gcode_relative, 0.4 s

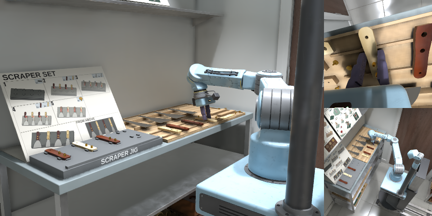R 520 -351 32, -26 1 -97, 1 100 0, 24. Base. Camera -248 843 363, 64 -74 -20, -76 -65 0

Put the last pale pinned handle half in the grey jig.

G91 G1 X2.4 Y10.4 Z31.4 A0.0 B0.0 C-4.7 S0.0
